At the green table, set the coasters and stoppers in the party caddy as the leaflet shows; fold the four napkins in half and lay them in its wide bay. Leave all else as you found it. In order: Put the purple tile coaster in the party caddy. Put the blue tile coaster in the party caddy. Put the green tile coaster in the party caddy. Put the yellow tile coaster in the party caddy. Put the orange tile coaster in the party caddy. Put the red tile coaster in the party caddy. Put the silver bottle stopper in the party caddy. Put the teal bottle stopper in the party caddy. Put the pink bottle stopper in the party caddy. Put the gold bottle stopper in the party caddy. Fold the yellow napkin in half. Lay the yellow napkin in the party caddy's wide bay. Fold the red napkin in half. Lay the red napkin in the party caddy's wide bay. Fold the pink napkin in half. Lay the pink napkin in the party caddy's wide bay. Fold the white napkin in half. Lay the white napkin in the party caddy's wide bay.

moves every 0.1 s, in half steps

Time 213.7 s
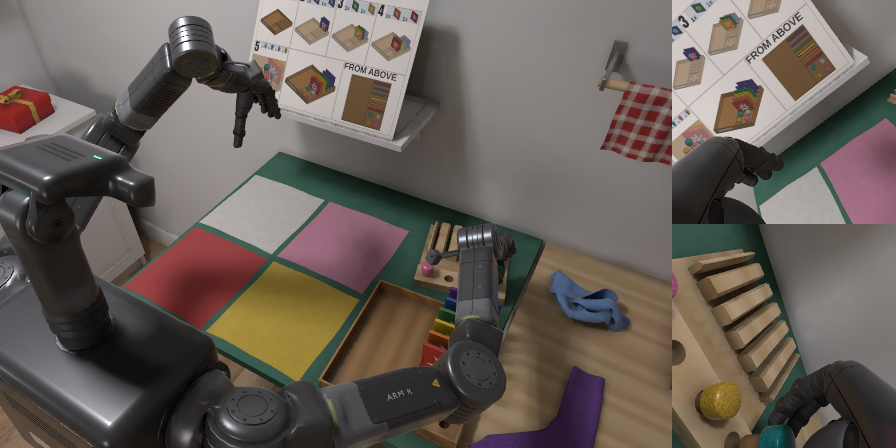C543 R583721448543590493516499599023t514527624i524565626m506564625r490543556l478542551e540675352 L458636468500600500448500414096t515512623i521394624m504394625r487393622l472396602e386639458

R493436492499500502500
R492430489
R490432489
R490436484498496499500
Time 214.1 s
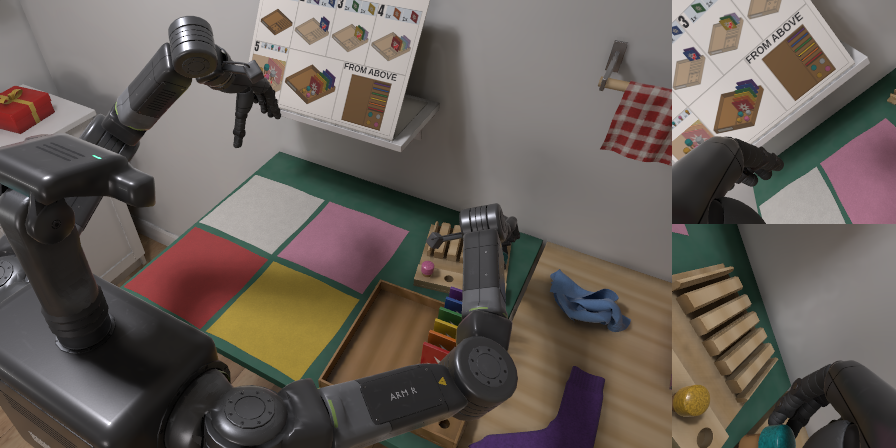C543 R582707447543590493516500599023t514527624i524565626m506564625r490543556l478542551e542670350 L458636468500600500448500414096t515512623i521394624m504394625r487393622l472396602e386639458

R482446476498490499500
R475456468500482500500
R470472460500474500500
R466484451500468500500
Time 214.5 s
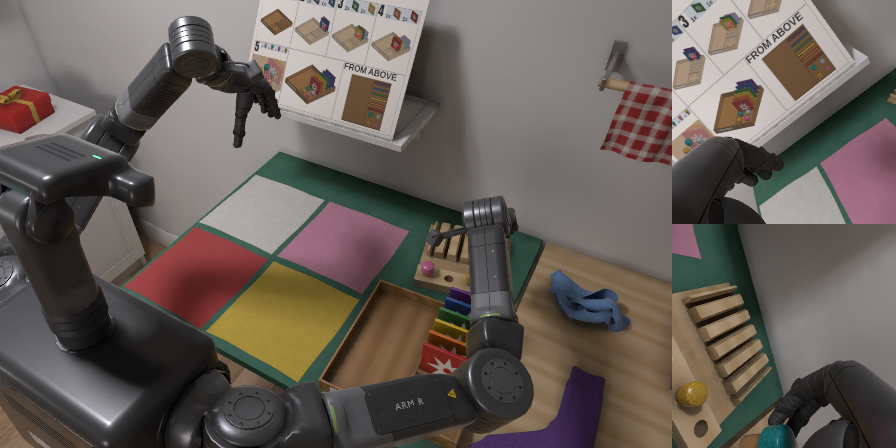C543 R578699441544590498504500600023t514527624i524565626m506564625r490543556l478542551e545667342 L458636468500600500448500414096t515512623i521394624m504394625r487393622l472396602e386639458

R460492448500466500500
R460494448499464502500
R460494448499464502500
R459494446499462502500
